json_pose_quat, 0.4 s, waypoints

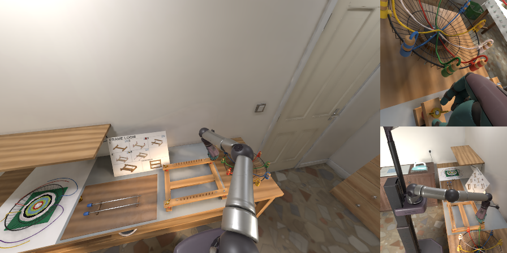R 638 -152 87, 12 12 -99, -72 -67 -17, 15, tips 15 25 124, 15 68 126, 7 43 74, -10 40 66, -21 39 60. Base. Camera 29 136 889, 78 -15 -60, -19 -98 0
{"arm": {"position": [0.638, -0.152, 0.087], "rotation": [0.080, -0.913, 0.399, -0.032], "gripper": 0.015, "thumb": [0.015, 0.025, 0.124], "index": [0.015, 0.068, 0.126], "middle": [0.007, 0.043, 0.074], "ring": [-0.010, 0.040, 0.066], "little": [-0.021, 0.039, 0.060]}, "base": [0.000, 0.000, 0.000]}

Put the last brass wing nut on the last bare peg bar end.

{"arm": {"position": [0.629, -0.146, 0.122], "rotation": [0.075, -0.936, 0.342, -0.028], "gripper": 0.016, "index": [0.014, 0.068, 0.126], "middle": [0.007, 0.043, 0.073]}, "base": [0.000, 0.001, 0.000]}
